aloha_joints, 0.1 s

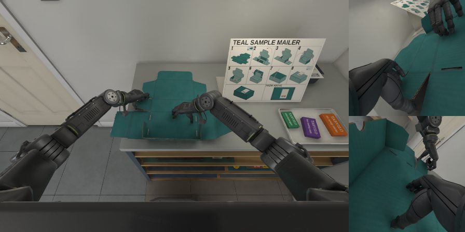R joints 35 23 -51 79 63 -56 -39, 509 -42 14, 1 2 -100, 33 94 2, 78, tips 13 -5 104, 18 85 106, 4 86 105, -10 86 102, -23 84 88. L joints 37 32 -50 63 90 -32 -52, 605 159 13, 19 -20 -96, -65 70 -28, 25, tips 13 -13 90, 13 -65 91, 5 -37 62, -8 -34 56, -18 -33 51. Torso joints 850. Base. Head 0 57. Camera 119 -1 647, 54 0 -84, 0 -100 0
[0.654, 0.553, -0.881, 1.106, 1.571, -0.565, -0.910, 0.31, 0.013, -0.013, 0.090, 0.013, -0.065, 0.091, 0.005, -0.037, 0.062, -0.008, -0.034, 0.056, -0.018, -0.033, 0.051, 0.606, 0.405, -0.897, 1.386, 1.101, -0.978, -0.682, 0.97, 0.013, -0.005, 0.104, 0.018, 0.085, 0.106, 0.004, 0.086, 0.105, -0.010, 0.086, 0.102, -0.023, 0.084, 0.088, 0.850, 0.000, 0.000, 0.000, -0.001, 1.000]

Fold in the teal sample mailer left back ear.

[0.695, 0.580, -0.938, 1.224, 1.434, -0.560, -0.685, 0.32, 0.013, -0.013, 0.090, 0.013, -0.065, 0.092, 0.005, -0.037, 0.063, -0.008, -0.034, 0.056, -0.018, -0.033, 0.051, 0.611, 0.390, -0.906, 1.350, 1.096, -0.979, -0.689, 0.95, 0.014, -0.002, 0.105, 0.018, 0.085, 0.106, 0.001, 0.089, 0.106, -0.010, 0.085, 0.102, -0.024, 0.085, 0.088, 0.849, 0.000, 0.000, 0.000, 0.000, 1.000]
